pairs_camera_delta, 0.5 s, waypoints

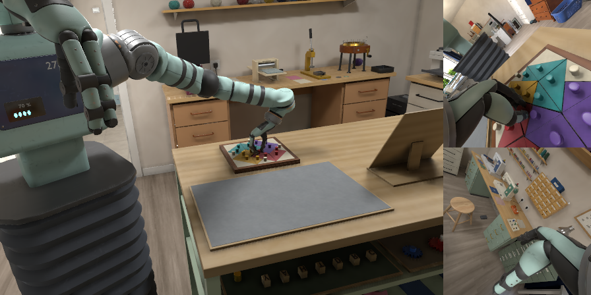R -132 -39 320, 6 92 39, 64 27 -72, 81, tips 13 -10 103, 18 89 104, 3 90 105. L 137 11 1221, 7 92 39, 92 -21 34, 8, tips 14 -28 105, 20 -47 105, 5 -50 105. Base. Camera 522, -6 -92 -39

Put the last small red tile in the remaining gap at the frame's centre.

R: position x=+0 y=+0 z=+0 | L: position x=+0 y=-2 z=-1 rotation rx=-0.1 ry=+0.0 rz=+0.0 grip=+16 thumb thumb_x=-1 thumb_y=+6 thumb_z=+0 index index_x=+0 index_y=-10 index_z=+0 middle middle_x=+0 middle_y=-7 middle_z=+0 | base forward=+0 left=+0 turn_left=+0.0
